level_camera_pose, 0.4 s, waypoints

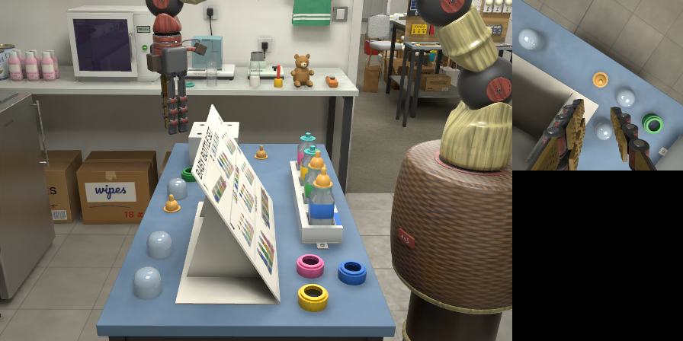R -194 348 1125, 1 100 0, -58 1 82, 34. Base. Camera 578, 0 39 92, 100 -1 0
R451587531501600500442501582034 B500500500

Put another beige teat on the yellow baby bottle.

R448629531499600500430500571034
